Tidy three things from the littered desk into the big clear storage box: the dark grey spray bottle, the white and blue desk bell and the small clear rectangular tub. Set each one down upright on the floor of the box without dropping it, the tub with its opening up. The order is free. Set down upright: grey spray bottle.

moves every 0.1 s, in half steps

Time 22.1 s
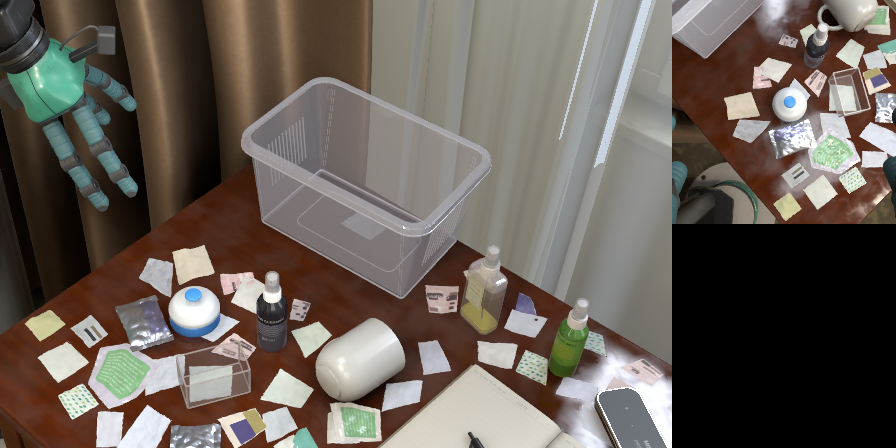C545 R449684462548587508516500401126t518426647i518574647m482574647r482426647e383569485

Rt500501500i500499500m500499500r500501500
R503504498t500512500i500488500m500488500r500512500
R510512493501498502500
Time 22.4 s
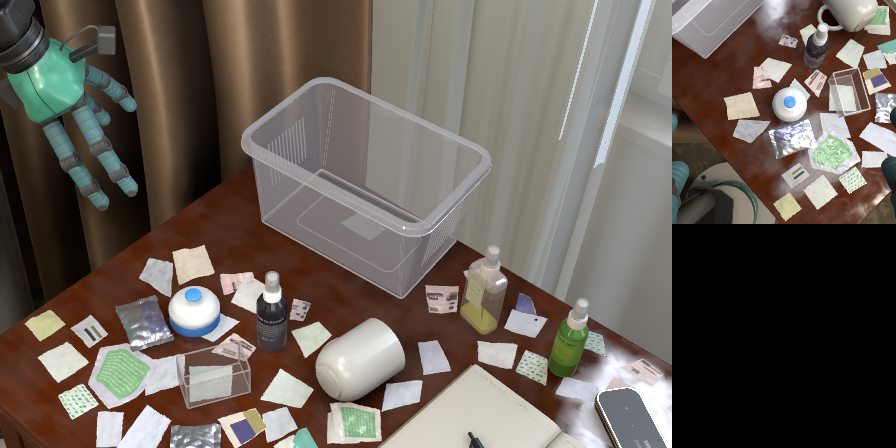C545 R449684462548587508516500401124t518430647i518570647m482570647r482430647e383569485

R521526484502494506500t500510499i500490499m500490499r500510499
R535542474504490509500t500506499i500490499m500490499r500510499
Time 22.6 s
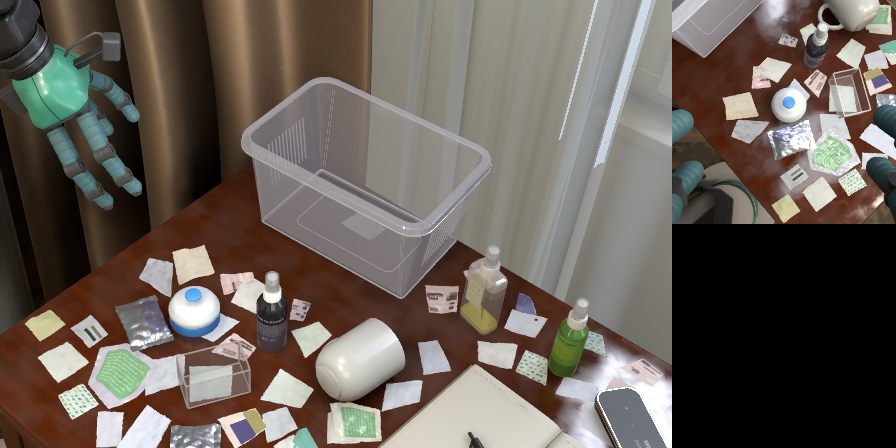C545 R450686461547588509517501401107t518438647i518561647m482561647r482439647e386570483

R550554463503486510500t500506500i500489500m500489500r500511500
R560564450501486512500t500506500i500495500m500495500r500505500
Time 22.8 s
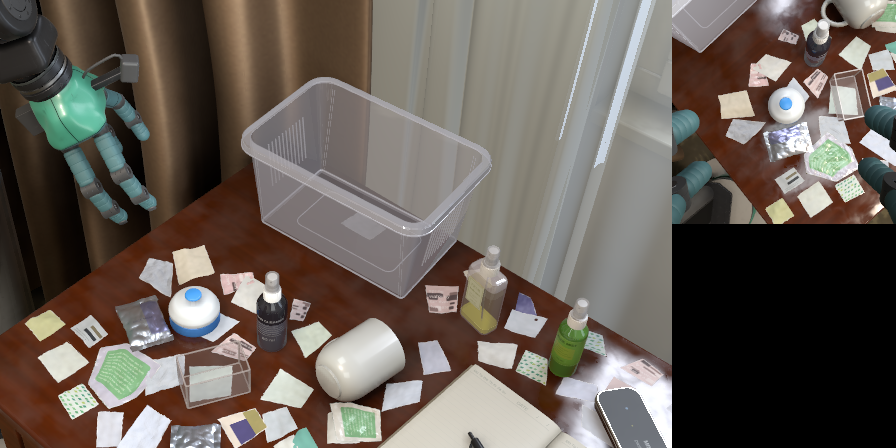C545 R455691457543589512521503402097t518442646i518555646m482555646r482445646e392574478

R567568442498484511500t500506500i500495500m500495500r500505500
R568568437497486510500t500499500
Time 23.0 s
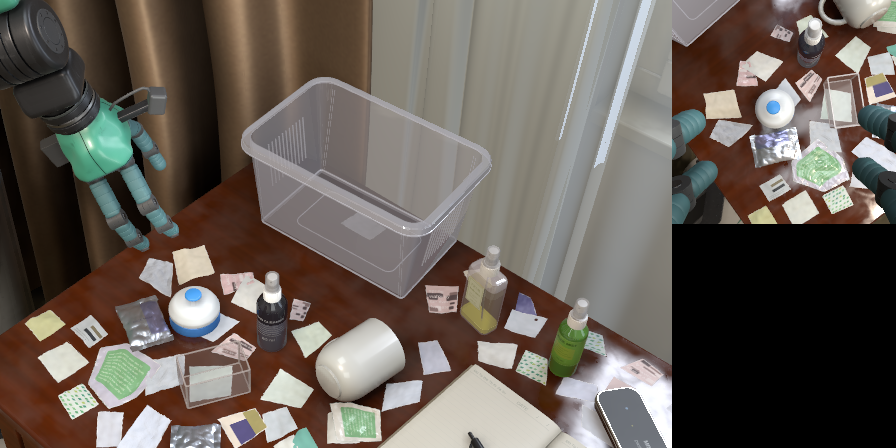C545 R461698452539591514526504404091t518446646i518553647m482553647r482447647e400581472

R563562438496488508500t500504501i500484500m500484500r500516500
R559556438495490506500t500503500i500499500m500499500r500501500
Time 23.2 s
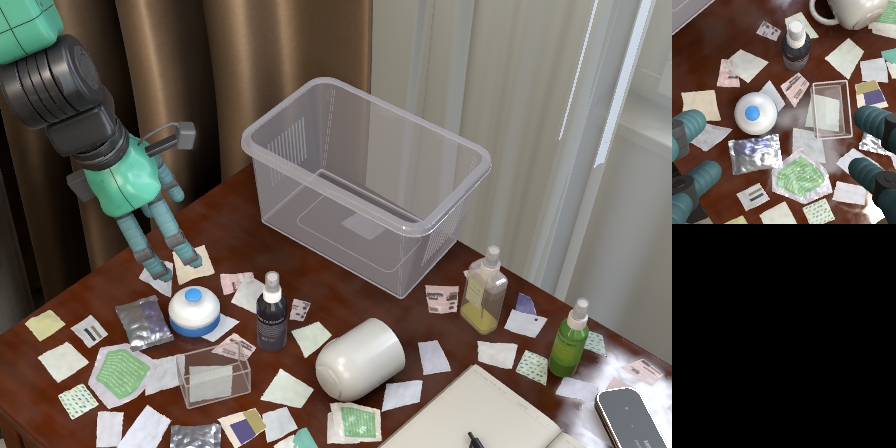C545 R467704446535592515530504405086t518446647i518548647m482548647r482452647e407588467

R551546444494490505500t500506500i500494500m500494500r500506500
R542538453492492503500t500502500i500506500m500506500r500494500
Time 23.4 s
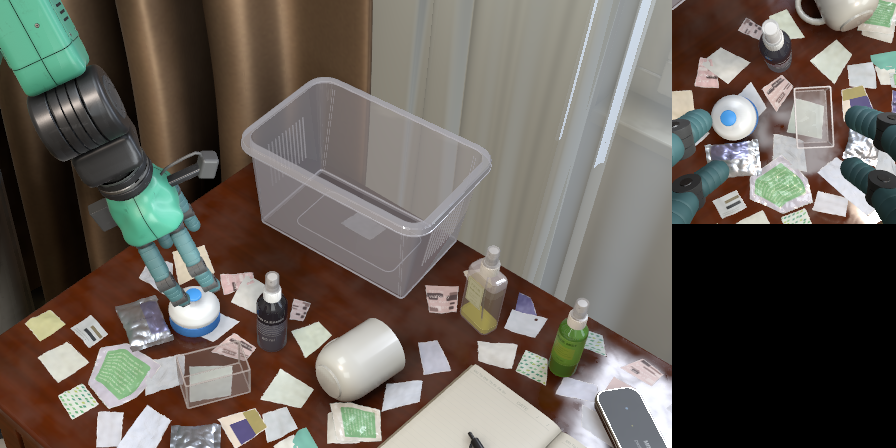C545 R472709441533593515533503406080t518450647i518545647m482545647r482455647e411594463

R529526466
R520516477494498499500
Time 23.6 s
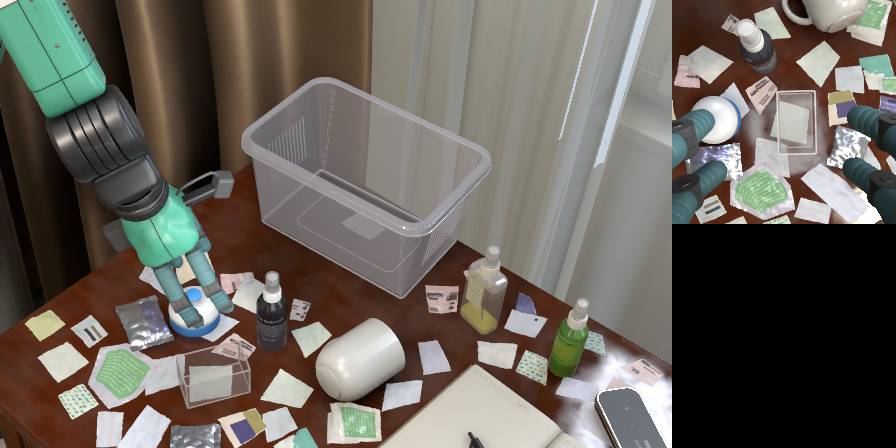C545 R475712437532594513535501406081t518450647i518548647m482548647r482452647e414598461

R512508486
hold
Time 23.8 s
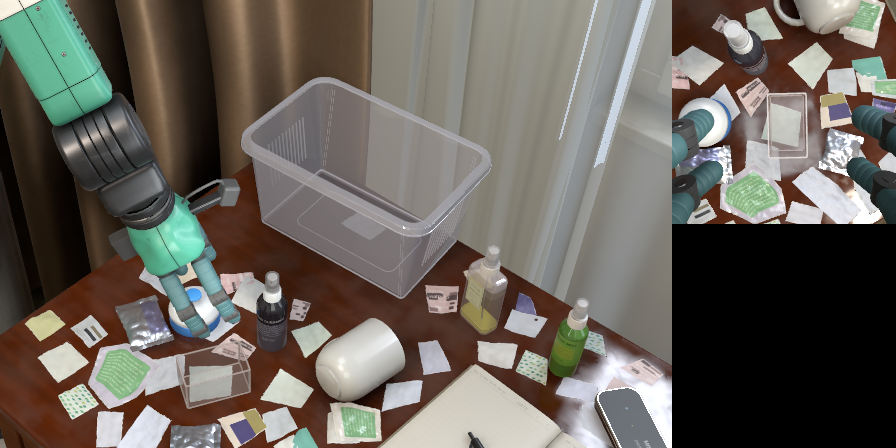C545 R476713435532594512536500407083t518450647i518549647m482549647r482451647e415599460

R502500499500500500500
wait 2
R500502500
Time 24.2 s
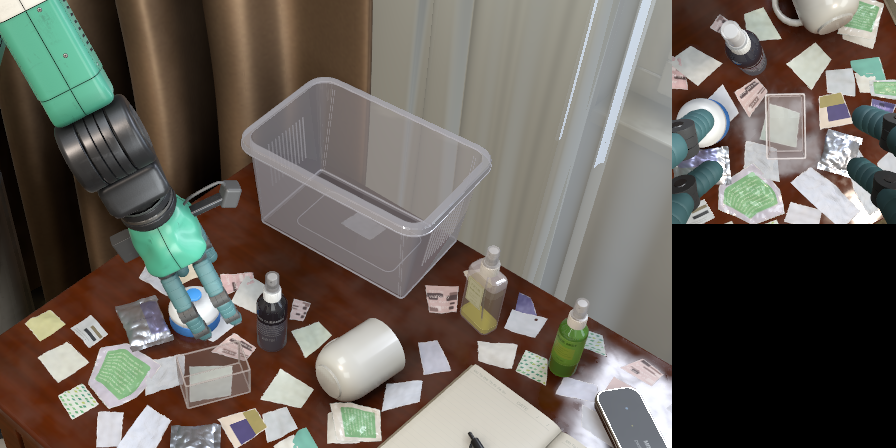C545 R476713435532594512536500407083t518450647i518549647m482549647r482451647e415599460

R500512500e500510500
R500528500e500528500
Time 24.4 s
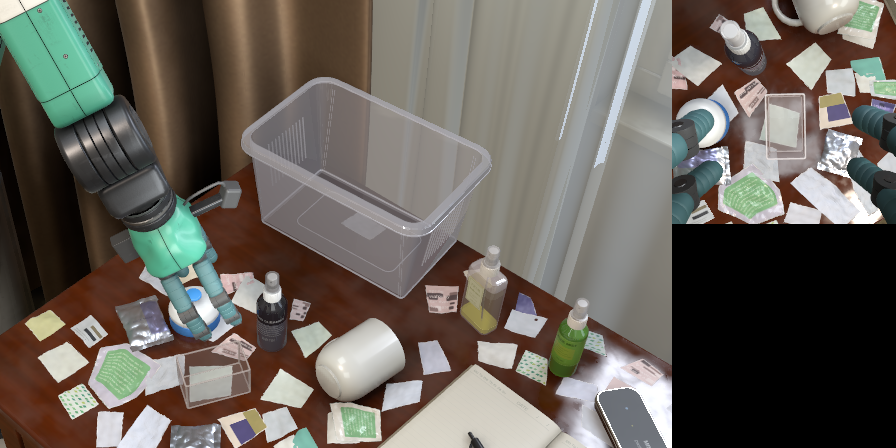C545 R476713435532594512536500407083t518450647i518549647m482549647r482451647e415600460

R500546500e500544500
R500556500e502552499
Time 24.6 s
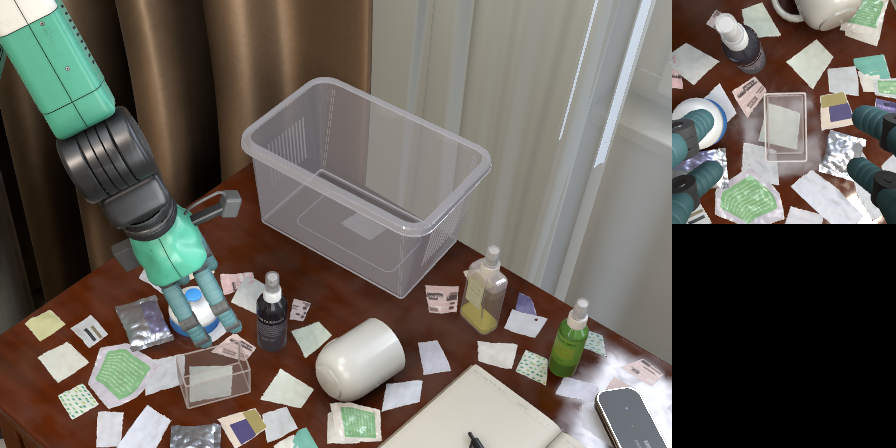C545 R476717435532594512536500407083t518450647i518549647m482549647r482451647e415604460

R500556500e502552499
R498554501e502552499
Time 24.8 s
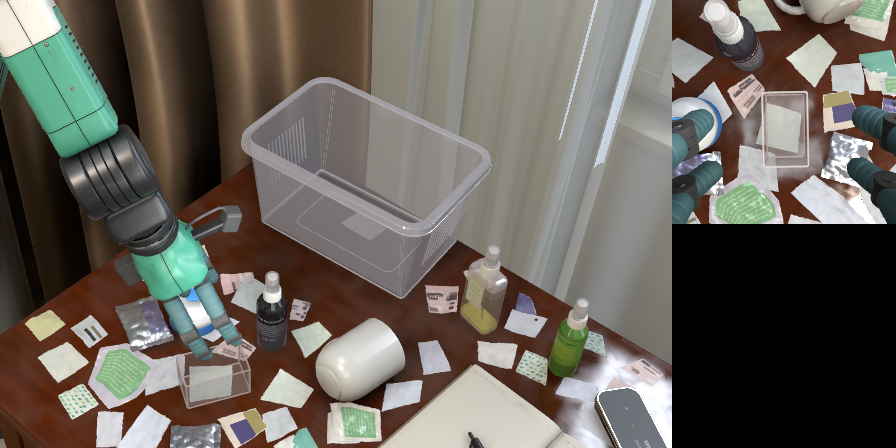C545 R476723435532594512536500407083t518450647i518549647m482549647r482451647e415609460

R500548500e500548500
R500538500e497542502
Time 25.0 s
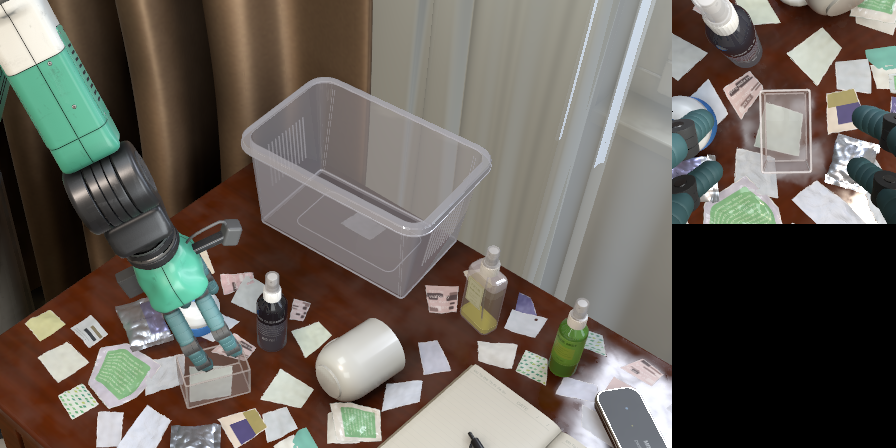C545 R476728435532594512536500407083t518450647i518549647m482549647r482451647e415614459

R500520500e495526504
hold
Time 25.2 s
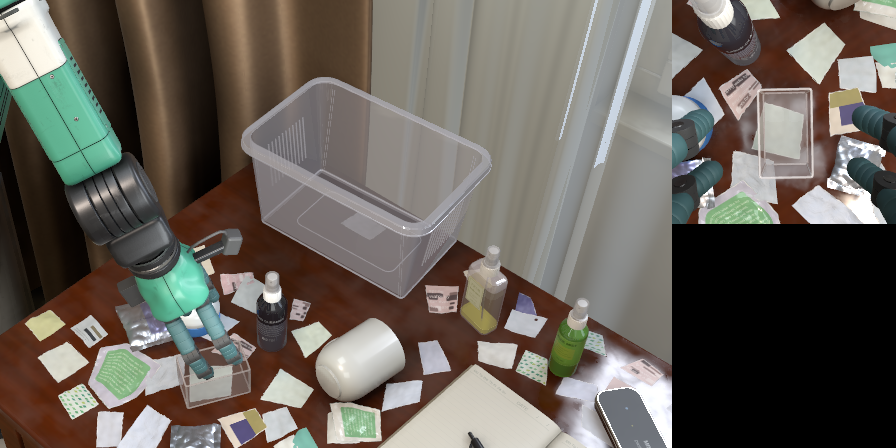C545 R476730435532594512536500407083t518450647i518549647m482549647r482451647e415617460

hold
hold
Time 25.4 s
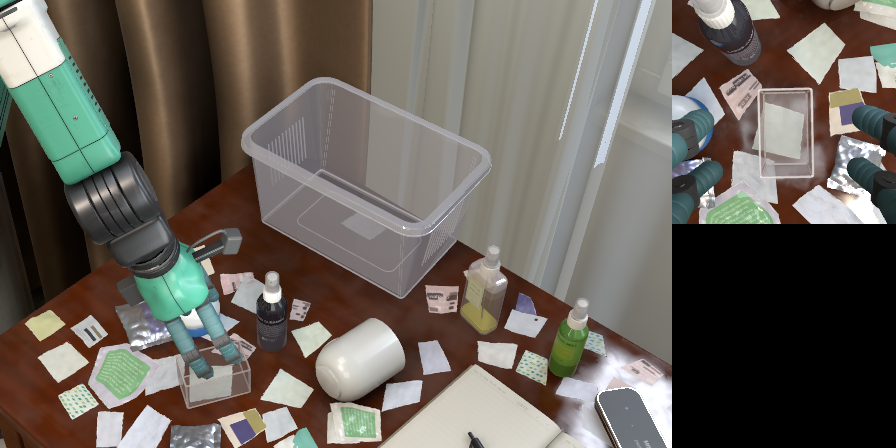C545 R476730435532594512536500407083t518450647i518549647m482549647r482451647e415617460

hold
hold
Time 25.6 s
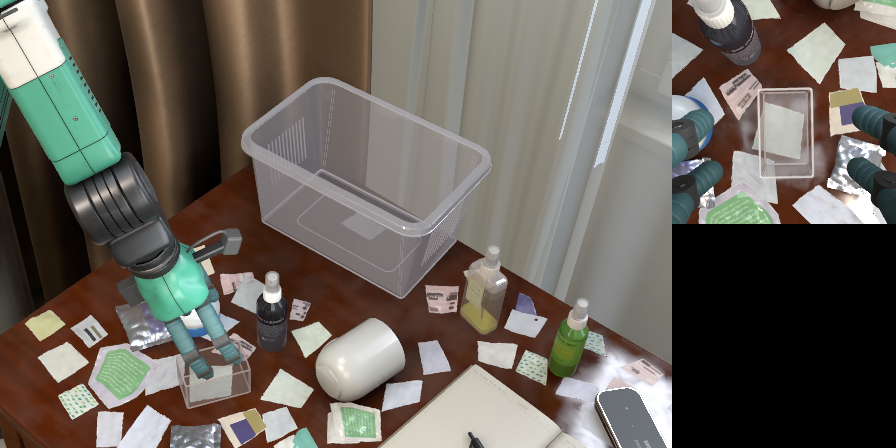C545 R476730435532594512536500407083t518450647i518549647m482549647r482451647e415617460

R500510500t500507500i500495500m500495500r500505500
R502520499
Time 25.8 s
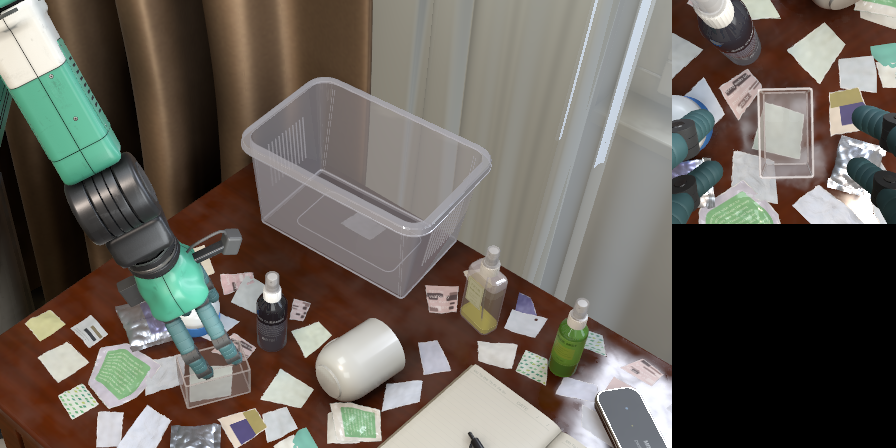C545 R476731435532594512536500407081t518452647i518549647m482549647r482451647e415617460

R503540500r500505500
R503554500t500501500i500495500m500495500r500505500
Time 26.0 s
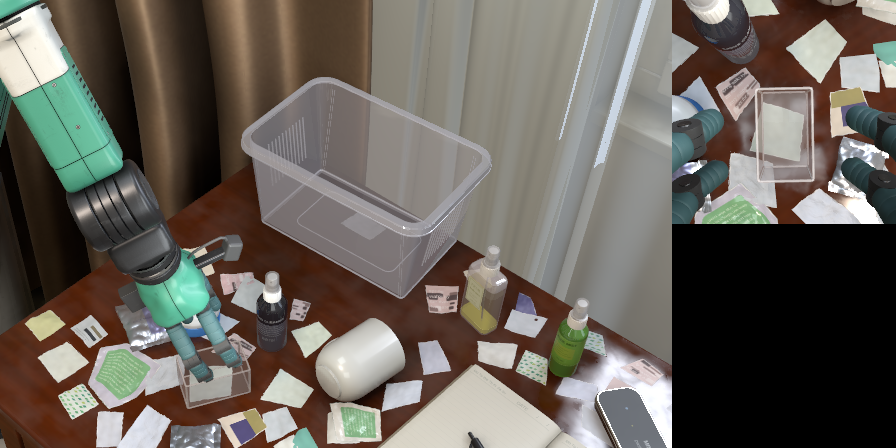C545 R476733435532594512536500407073t518456647i518545647m482545647r482455647e416619459

R501564502
R502560499t500499500i500499500m500499500r500501500
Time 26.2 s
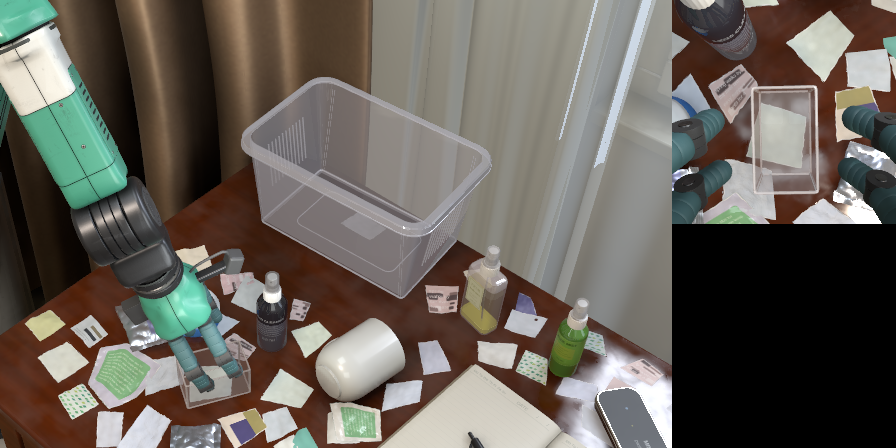C545 R477740435532594512536500407070t518456647i518543647m482543647r482458647e418623457

R502552499t500507499i500490499m500490499r500510499
R500540500t500503500i500499500m500499500r500501500
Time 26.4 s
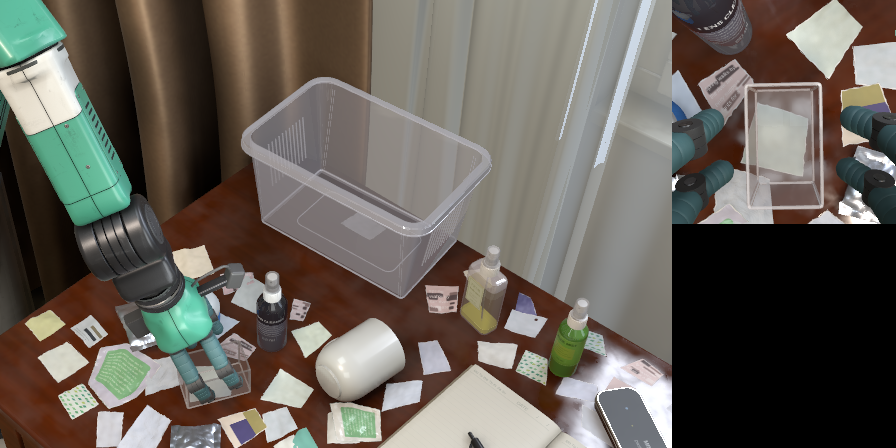C545 R477745435532594512536500407067t518458647i518541647m482541647r482459647e420626456

R500528500t500508499i500488499m500488499r500512499
R500518500t500499500i500503500m500503500r500496500
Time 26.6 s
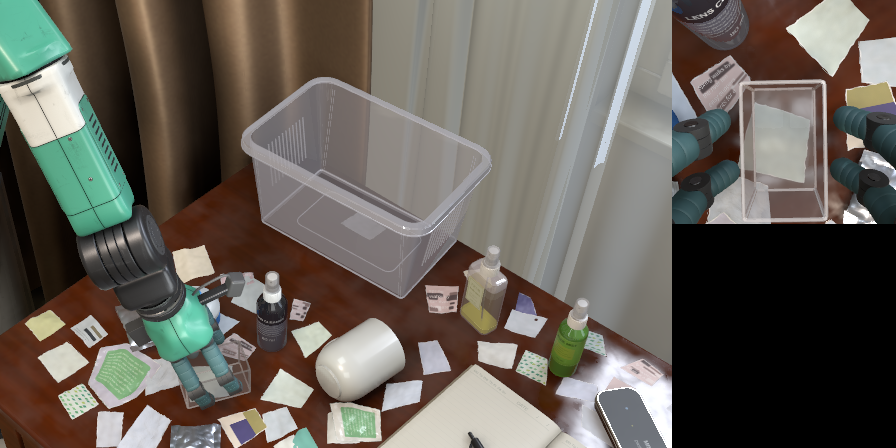C545 R477748435532594512536500407060t518461647i518537646m482537646r482463646e421628455

R500510500t500498500i500504500m500504500r500496500
hold
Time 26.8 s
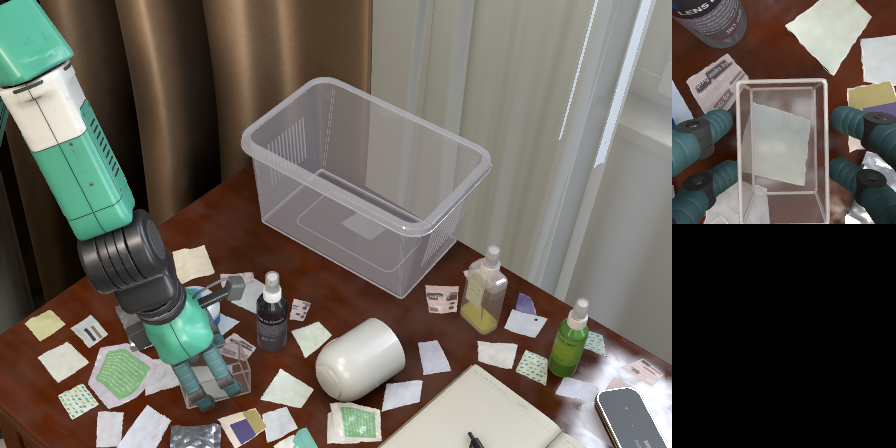C545 R477749435532594512536500407061t518461646i518538646m482538646r482462646e421629455

hold
hold
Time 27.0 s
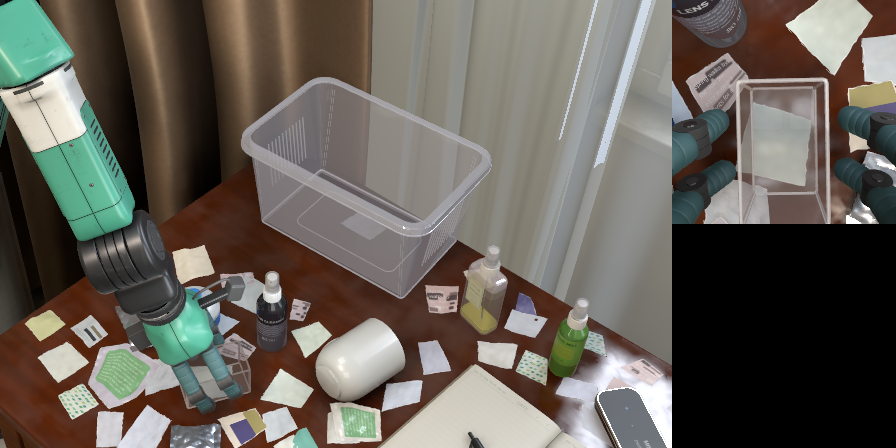C545 R477749435532594512536500407065t518459647i518541646m482541646r482459646e421629455

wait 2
Rt500505500i500495500m500495500r500505500
hold
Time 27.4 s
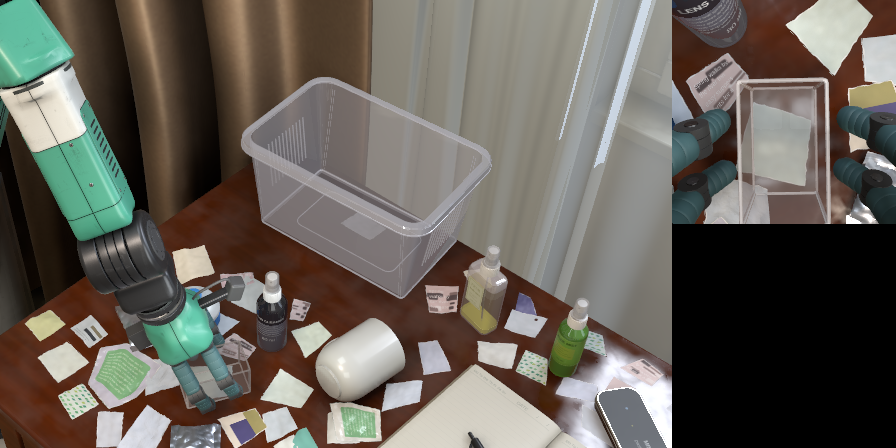C545 R477749435532594512536500407061t518462647i518539646m482539646r482461646e421629455

Rt500505500i500495500m500495500r500505500
Rt500505500i500495500m500495500r500505500
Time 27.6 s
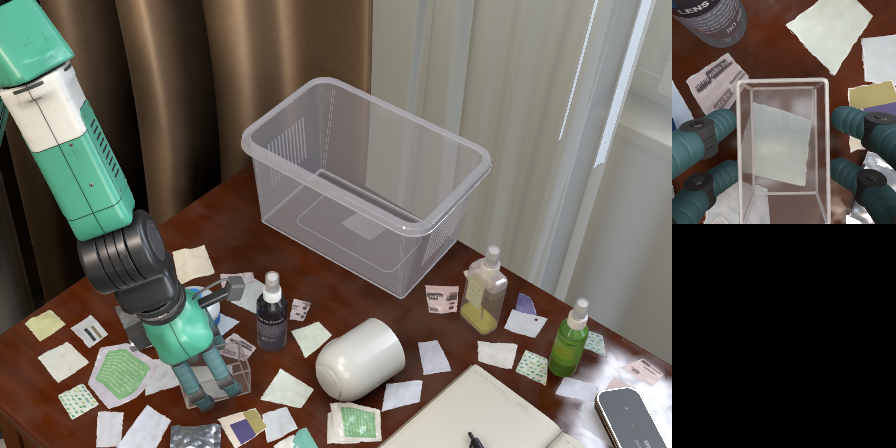C545 R477749435532594512536500407055t518465647i518536646m482536646r482464646e421629455

Rt500505500i500495500m500495500r500505500
Rt500505500i500495500m500495500r500505500
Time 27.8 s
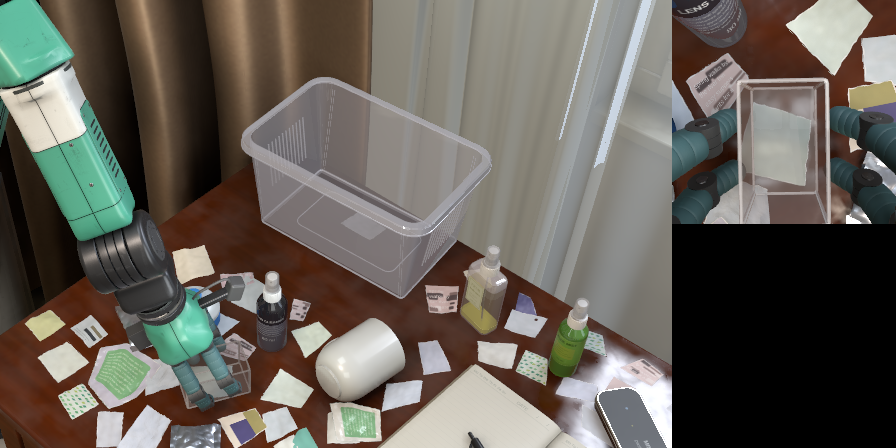C545 R477749435532594512536500407049t518468647i518533646m482533646r482467646e421629455

Rt500505500i500495500m500495500r500505500
Rt500501500i500500501m500499500r500505500
Rt500503499i500495499m500495499r500504499
Rt500507498i500489498m500490498r500509498
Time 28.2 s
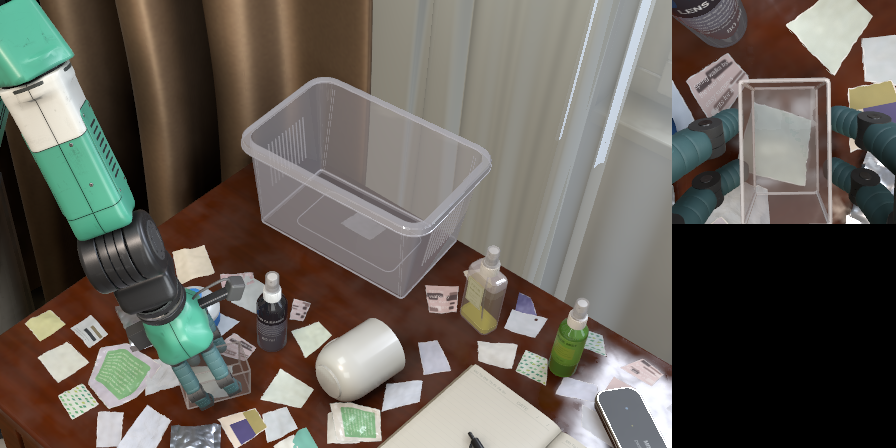C545 R477749435532594512536500407046t518470646i518532647m482532646r482469646e421629455

Rt500510498i500484496m500485497r500513497
hold
R500494500t500509498i500486497
R500484500i500487497
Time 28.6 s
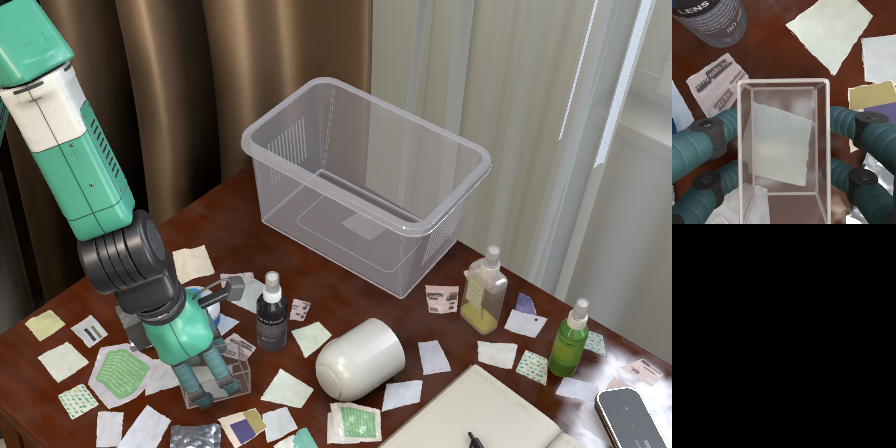C545 R477749435532594512536500407045t518470647i518531646m482531646r482469646e421629455

R500462500
R500438500
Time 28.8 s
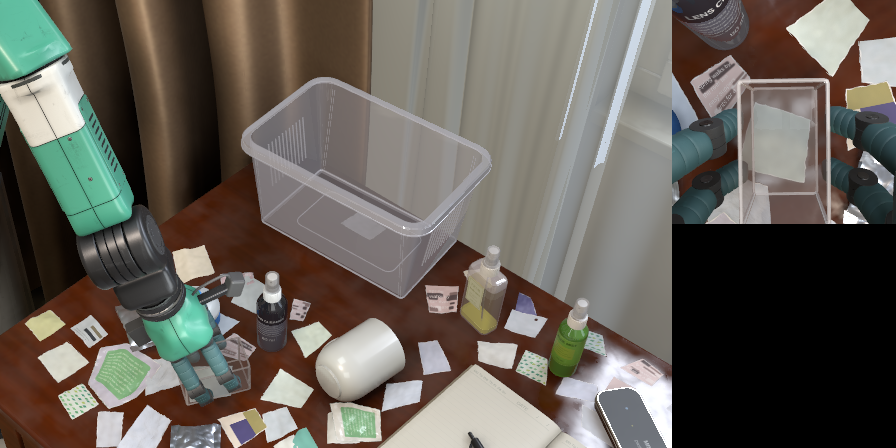C545 R477746435532594512536500407045t518470647i518531646m482531646r482469646e420627456

R500412500500502500500
R501396502500506500500
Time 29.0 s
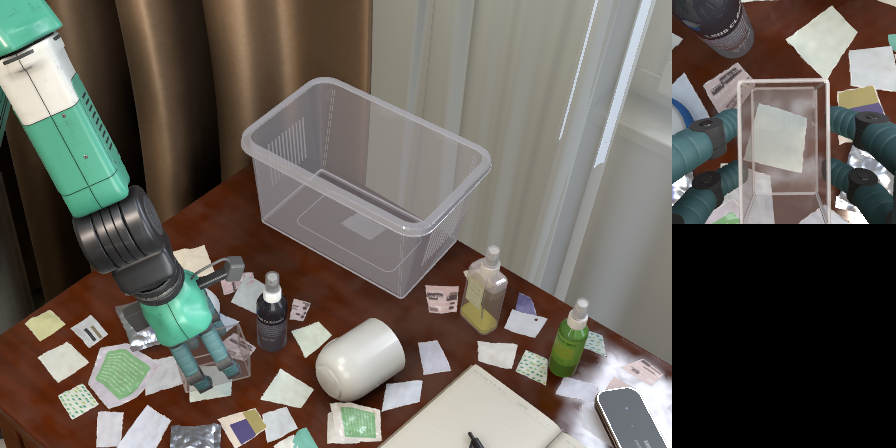C545 R477739435532594512535500406045t518470647i518531646m482531646r482469646e418622458

R506386508500510500500
R516384521500518500500
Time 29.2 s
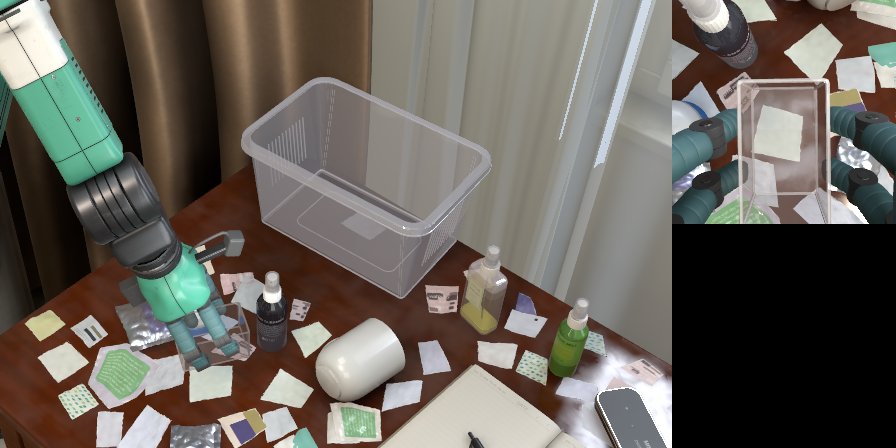C545 R477728435533594511532500405045t518470647i518531646m482531646r482469646e414615461

R526390538500524500500
R538402554500530500500
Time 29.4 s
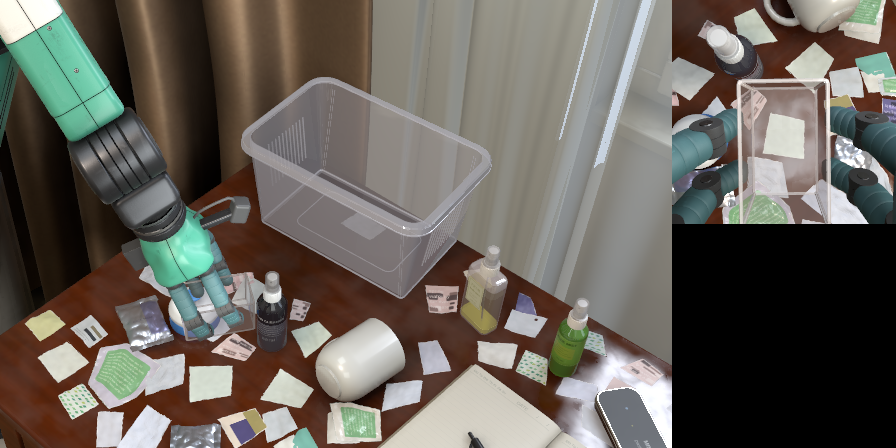C545 R479717438534594509525500403045t518470647i518531646m482531646r482469646e412609467

R549416568501532502500
R557432580501536502500
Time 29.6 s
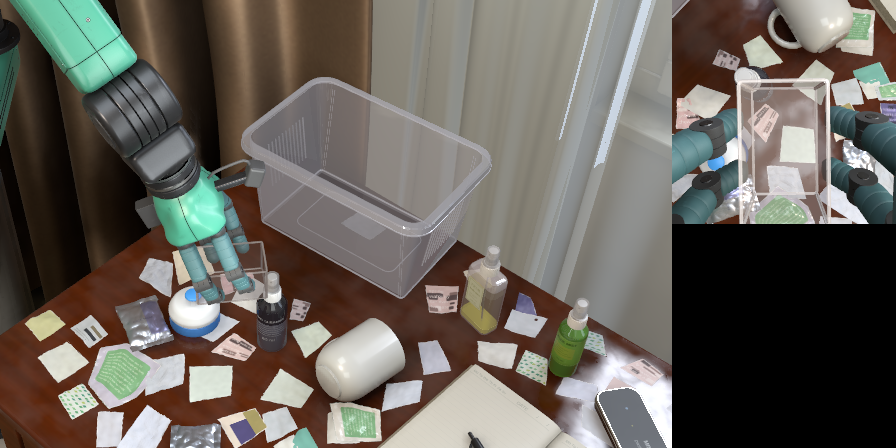C545 R483709444534594505515500401045t518470647i518531646m482531646r482469646e411605473

R564448589500538500500
R568462594500540500500
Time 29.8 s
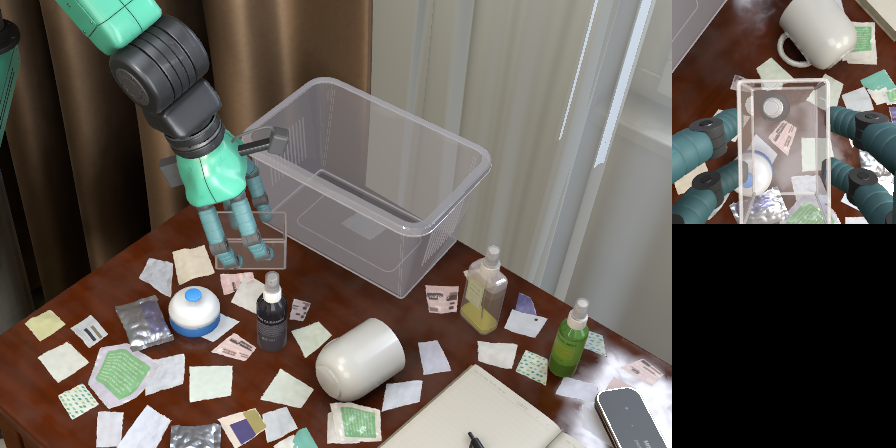C545 R489703452534594501503500400045t518470647i518531646m482531646r482469646e411603479

R570474597500540500500
R572484599500542500500
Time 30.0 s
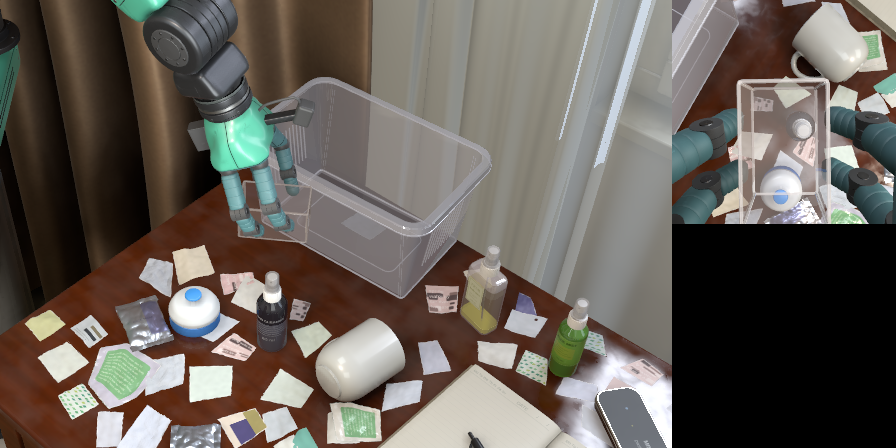C545 R496700461534594497491500400045t518470647i518531646m482531646r482469646e414603486

R572492599502542499500
R572498599502542499500
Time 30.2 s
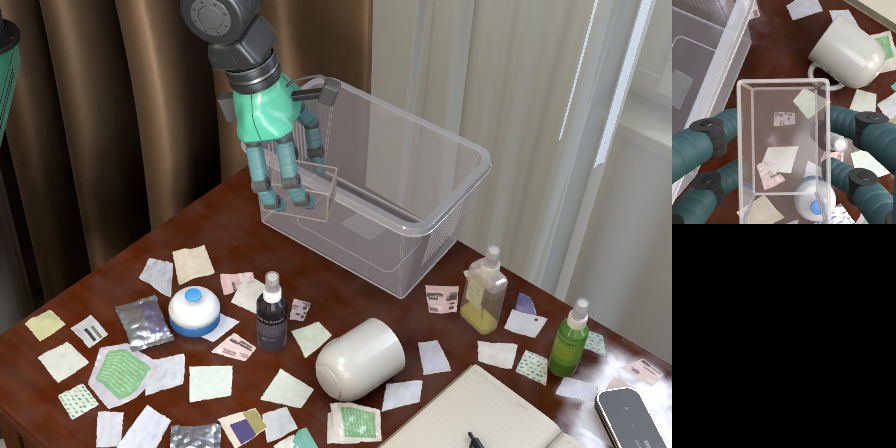C545 R503700470533594492477500403045t518470647i518531646m482531646r482469646e418604492

R572502599502538499500
R572510599500536500500
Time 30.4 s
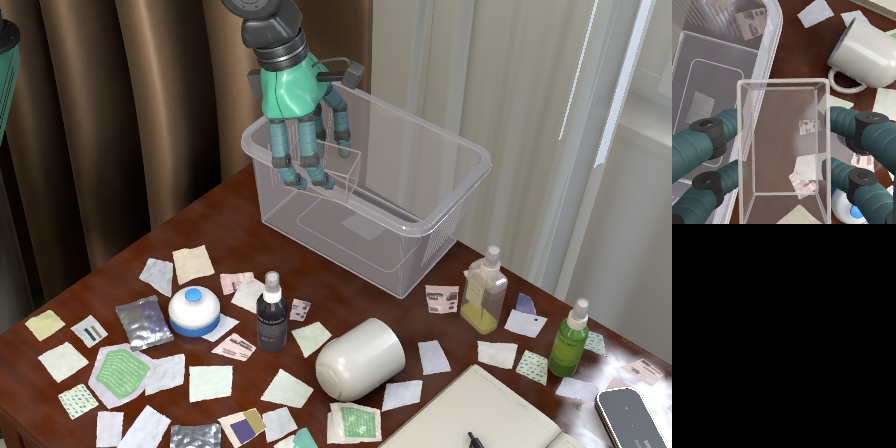C545 R510700479532594488465500406045t518470647i518531646m482531646r482469646e422608497

R570514597500534500500
R566520591500530500500
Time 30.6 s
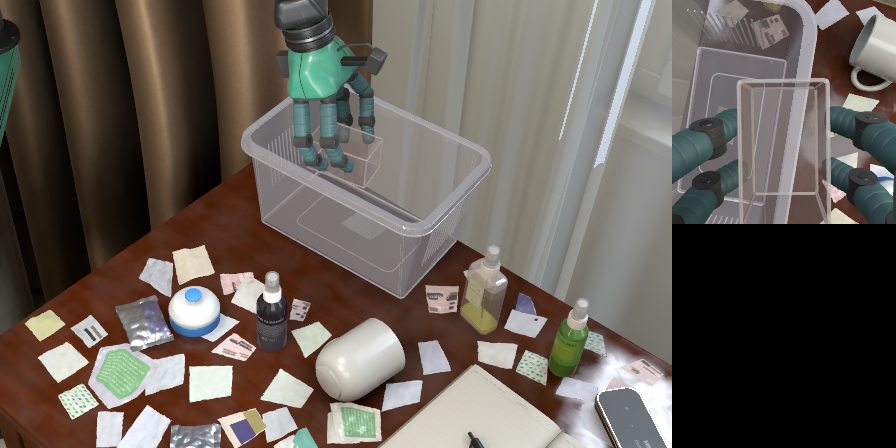C545 R516701488530594485455500411045t518470647i518531646m482531646r482469646e428613503

R558522581500524497500
R548522567500518497500
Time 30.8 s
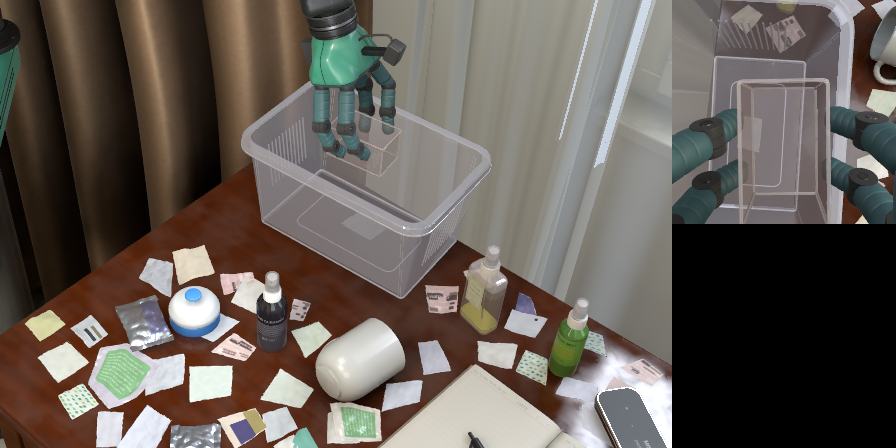C545 R522703496529594482448500415045t518470647i518531646m482531646r482469646e433619508

R534520549502512499500
R524518532500508500500
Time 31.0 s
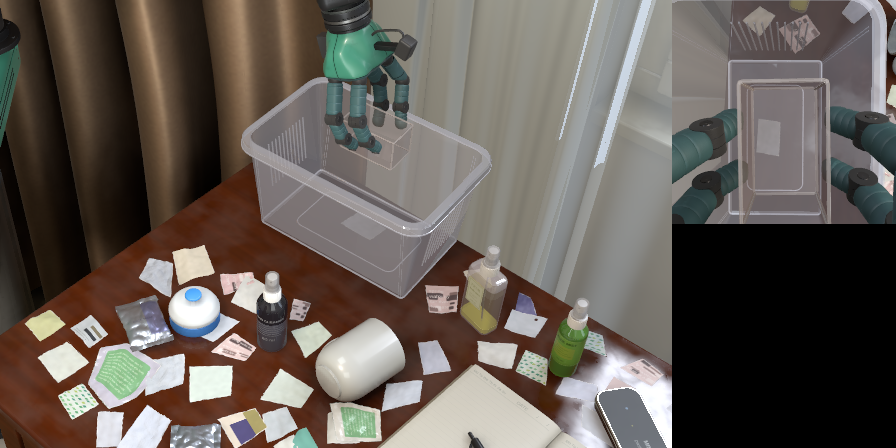C545 R526705502528594481444500417045t518470647i518531646m482531646r482469646e436623511

R513514518
R506508508
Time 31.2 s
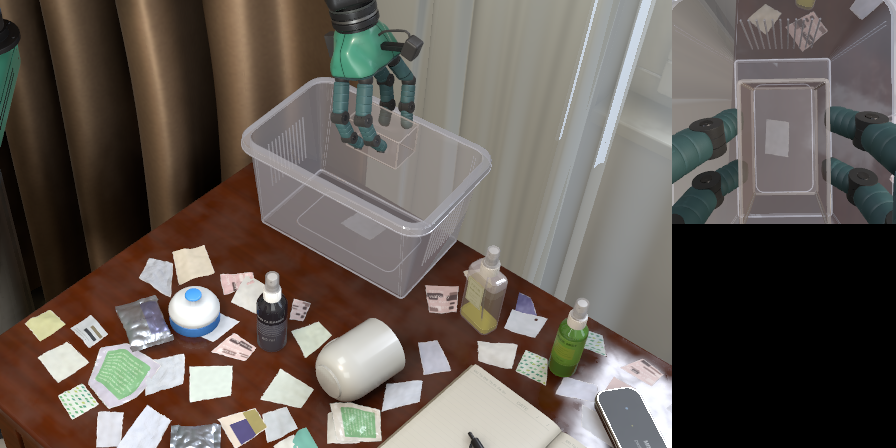C545 R528706504528594480442500418045t518470647i518531646m482531646r482469646e438626512

R501502502
hold
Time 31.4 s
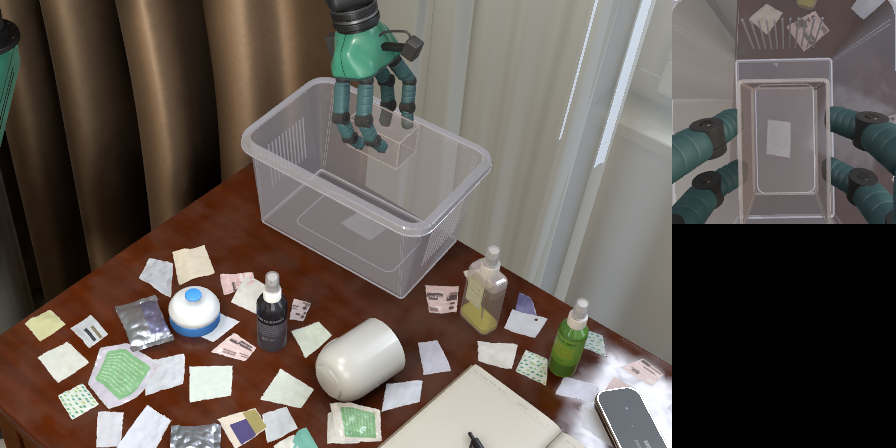C545 R528707504528594480442500418045t518470647i518531646m482531646r482469646e438626513

hold
R503510498500502500500
